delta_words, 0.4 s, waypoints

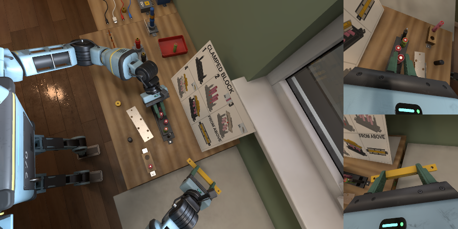R 216 776 -27, 53 66 53, 70 0 -71, 79. L 39 820 245, 32 72 -61, -88 0 -47, 17. Base. Camera 919, 10 95 28, 99 -11 0

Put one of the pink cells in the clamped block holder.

R right 0 close 10 L down 9 near 1 close 17
